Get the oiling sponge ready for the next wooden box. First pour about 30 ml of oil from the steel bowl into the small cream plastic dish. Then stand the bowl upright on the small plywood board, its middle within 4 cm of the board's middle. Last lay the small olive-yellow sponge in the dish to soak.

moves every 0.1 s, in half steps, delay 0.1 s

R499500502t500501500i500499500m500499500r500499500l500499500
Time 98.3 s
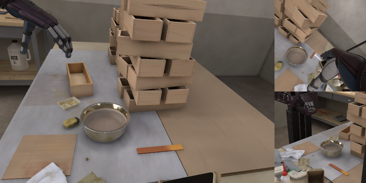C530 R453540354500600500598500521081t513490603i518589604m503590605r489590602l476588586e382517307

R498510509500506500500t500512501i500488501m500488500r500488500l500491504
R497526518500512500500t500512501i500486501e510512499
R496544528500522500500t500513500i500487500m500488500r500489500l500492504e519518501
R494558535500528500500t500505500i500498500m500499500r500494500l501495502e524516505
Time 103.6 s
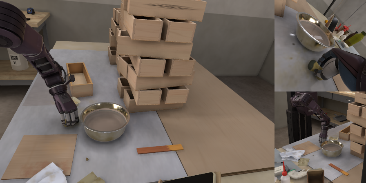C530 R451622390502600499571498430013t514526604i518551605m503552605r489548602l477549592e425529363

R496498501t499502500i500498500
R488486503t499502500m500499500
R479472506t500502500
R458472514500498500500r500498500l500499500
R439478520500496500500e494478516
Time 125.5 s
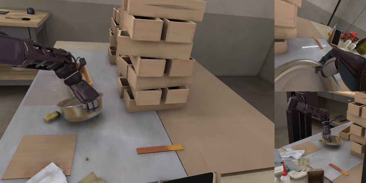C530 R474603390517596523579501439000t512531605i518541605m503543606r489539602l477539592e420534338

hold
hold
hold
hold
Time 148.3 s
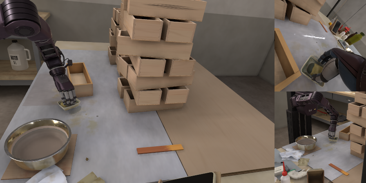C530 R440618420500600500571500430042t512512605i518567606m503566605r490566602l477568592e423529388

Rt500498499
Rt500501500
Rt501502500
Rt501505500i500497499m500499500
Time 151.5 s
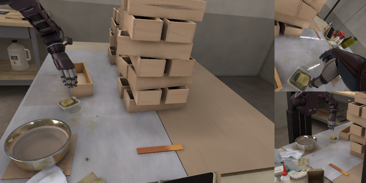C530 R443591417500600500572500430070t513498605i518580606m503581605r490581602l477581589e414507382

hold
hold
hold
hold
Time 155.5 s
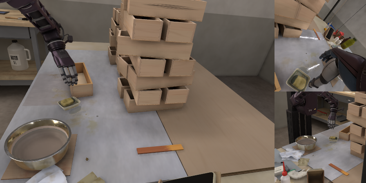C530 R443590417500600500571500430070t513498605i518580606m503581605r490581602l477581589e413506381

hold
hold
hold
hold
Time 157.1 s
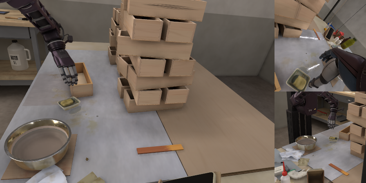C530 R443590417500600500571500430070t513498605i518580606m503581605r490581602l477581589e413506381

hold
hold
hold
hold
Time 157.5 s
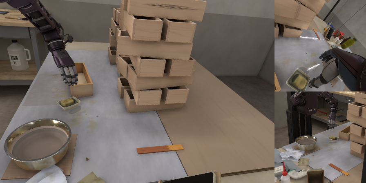C530 R443590417500600500571500430070t513498605i518580606m503581605r490581602l477581589e413506381

hold
hold
hold
hold
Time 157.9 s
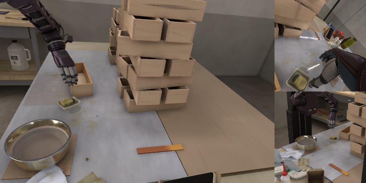C530 R443590417500600500571500430070t513498605i518580606m503581605r490581602l477581589e413506381

hold
hold
hold
hold
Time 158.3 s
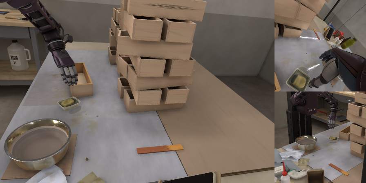C530 R443590417500600500571500430070t513498605i518580606m503581605r490581602l477581589e413506381

hold
hold
hold
hold
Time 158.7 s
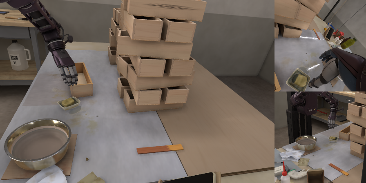C530 R443590417500600500571500430070t513498605i518580606m503581605r490581602l477581589e413506381

hold
hold
hold
hold
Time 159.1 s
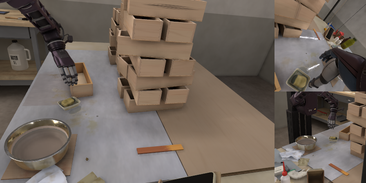C530 R443590417500600500571500430070t513498605i518580606m503581605r490581602l477581589e413506381

hold
hold
hold
hold
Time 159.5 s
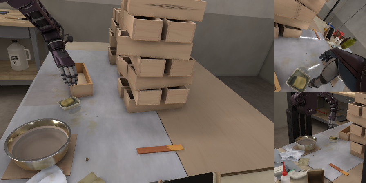C530 R443590417500600500571500430070t513498605i518580606m503581605r490581602l477581589e413506381

hold
hold
hold
hold
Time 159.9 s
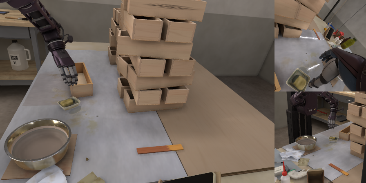C530 R443590417500600500571500430070t513498605i518580606m503581605r490581602l477581589e413506381

hold
hold
hold
hold
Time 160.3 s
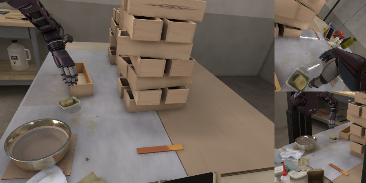C530 R443590417500600500571500430070t513498605i518580606m503581605r490581602l477581589e413506381

hold
hold
hold
hold
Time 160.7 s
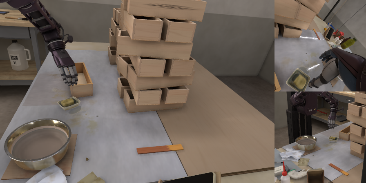C530 R443590417500600500571500430070t513498605i518580606m503581605r490581602l477581589e413506381

hold
hold
hold
hold
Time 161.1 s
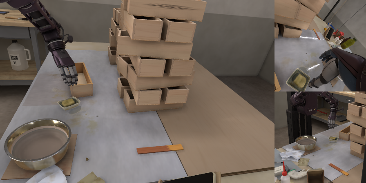C530 R443590417500600500571500430070t513498605i518580606m503581605r490581602l477581589e413506381

hold
hold
hold
hold
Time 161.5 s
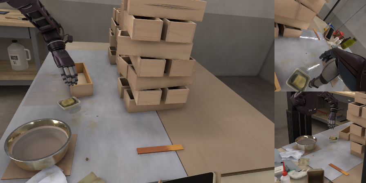C530 R443590417500600500571500430070t513498605i518580606m503581605r490581602l477581589e413506381

hold
hold
hold
hold
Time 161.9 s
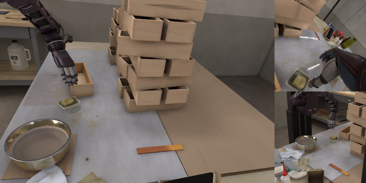C530 R443590417500600500571500430070t513498605i518580606m503581605r490581602l477581589e413506381

hold
hold
hold
hold
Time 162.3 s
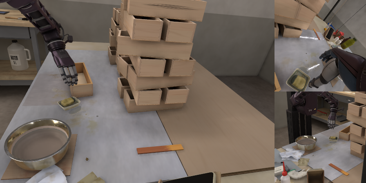C530 R443590417500600500571500430070t513498605i518580606m503581605r490581602l477581589e413506381

hold
hold
hold
hold
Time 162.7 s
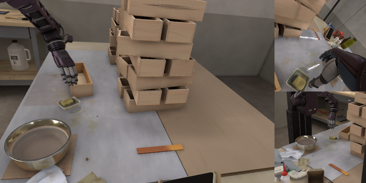C530 R443590417500600500571500430070t513498605i518580606m503581605r490581602l477581589e413506381

hold
hold
hold
hold
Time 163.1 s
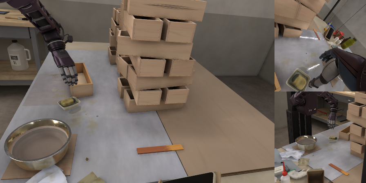C530 R443590417500600500571500430070t513498605i518580606m503581605r490581602l477581589e413506381

hold
hold
hold
hold
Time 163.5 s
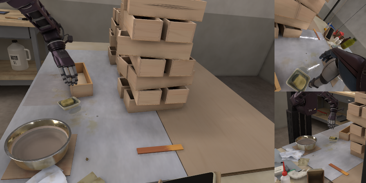C530 R443590417500600500571500430070t513498605i518580606m503581605r490581602l477581589e413506381

hold
hold
hold
hold
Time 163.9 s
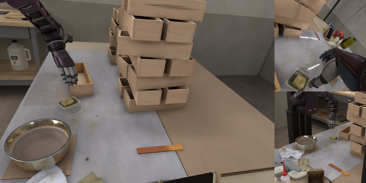C530 R443590417500600500571500430070t513498605i518580606m503581605r490581602l477581589e413506381

hold
hold
hold
hold
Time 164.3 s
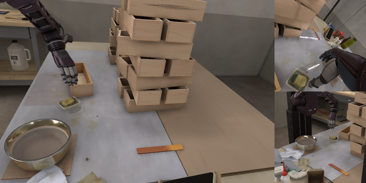C530 R443590417500600500571500430070t513498605i518580606m503581605r490581602l477581589e413506381

hold
hold
hold
hold
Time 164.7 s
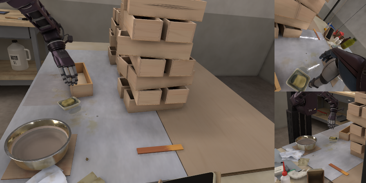C530 R443590417500600500571500430070t513498605i518580606m503581605r490581602l477581589e413506381

hold
hold
hold
hold
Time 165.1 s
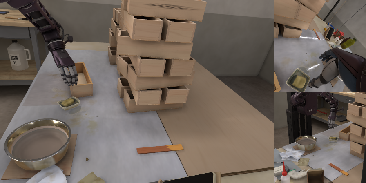C530 R443590417500600500571500430070t513498605i518580606m503581605r490581602l477581589e413506381

hold
hold
hold
hold
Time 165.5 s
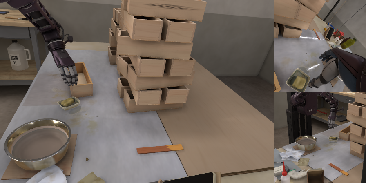C530 R443590417500600500571500430070t513498605i518580606m503581605r490581602l477581589e413506381

hold
hold
hold
hold
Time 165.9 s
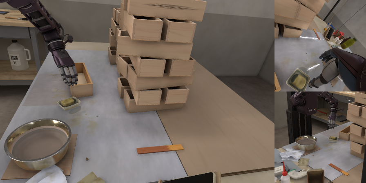C530 R443590417500600500571500430070t513498605i518580606m503581605r490581602l477581589e413506381

hold
hold
hold
hold
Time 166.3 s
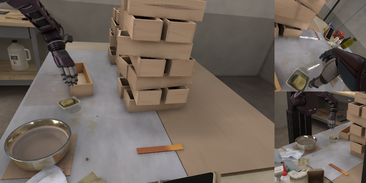C530 R443590417500600500571500430070t513498605i518580606m503581605r490581602l477581589e413506381

hold
hold
hold
hold
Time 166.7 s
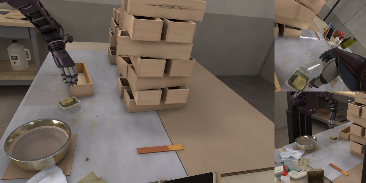C530 R443590417500600500571500430070t513498605i518580606m503581605r490581602l477581589e413506381

hold
hold
hold
hold
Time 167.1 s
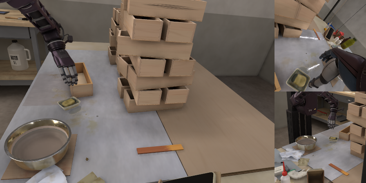C530 R443590417500600500571500430070t513498605i518580606m503581605r490581602l477581589e413506381

hold
hold
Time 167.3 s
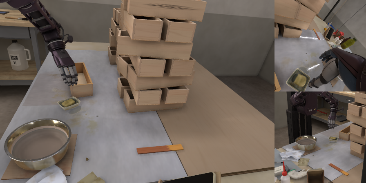C530 R443590417500600500571500430070t513498605i518580606m503581605r490581602l477581589e413506381

hold
hold
hold
hold
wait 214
done
